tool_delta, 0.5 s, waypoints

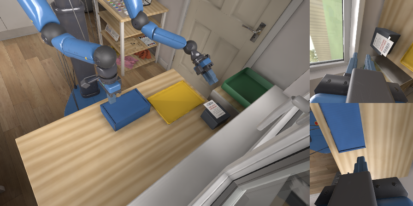R -106 604 453, 5 100 -6, 62 -8 -78, 0. L 405 611 642, 61 41 -68, -22 91 34, 24. Base. Camera 834, 11 79 60, 99 -14 0

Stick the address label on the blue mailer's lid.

R499492595 L507600550 B500500500
